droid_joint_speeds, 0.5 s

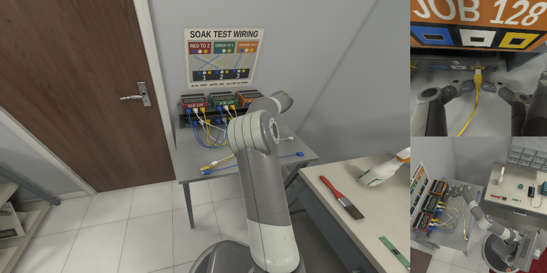R joints -38 42 -57 84 57 58 8, 837 102 46, 59 23 -77, 43 -90 5, 10, tips 0 -19 157, 30 126 156, 0 14 159, -30 120 161. Torso joints 500. Base. Head 17 41. Camera 37 207 558, 71 20 -67, 28 -96 1

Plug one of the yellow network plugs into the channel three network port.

[0.02, 0.04, 0.01, -0.06, 0.00, 0.01, 0.03, 1.00, 0.000, 0.000, 0.000, 0.000, 0.000, 0.000, 0.000, 0.000, 0.000, 0.000, 0.000, 0.000, 0.000, 0.000, 0.000, 0.000, 0.00, 0.00]
